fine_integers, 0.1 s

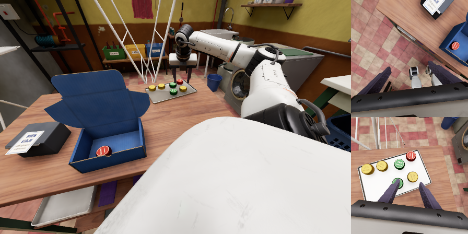R 440 -643 898, 22 -35 -91, -85 -53 0, 66. L 441 155 1001, 0 0 -100, 0 -100 0, 128. Base. Head -57 43. Camera 115 -70 1215, 40 -61 -68, -84 -54 0
44031,-64327,89765,25192,-13989,5513,6556,44076,15455,100051,31405,22,19,12800,0,0,0,-9994,7513

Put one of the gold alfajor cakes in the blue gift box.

44857,-67885,87603,24908,-14162,5687,6556,44084,15466,100071,31411,22,8,12800,0,-1,-1,-9992,7513
